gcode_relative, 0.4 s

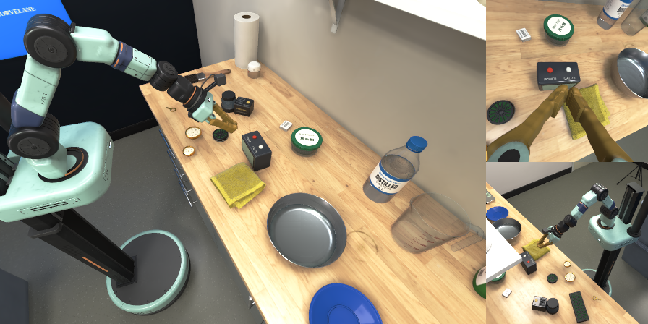R 510 8 1076, 68 -19 -71, -21 -98 5, 0. Camera 401 -489 1537, 17 61 -78, 96 -28 0

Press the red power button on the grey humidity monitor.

G91 G1 X13.2 Y2.1 Z-12.7 A2.3 B1.2 C1.8 S0.3
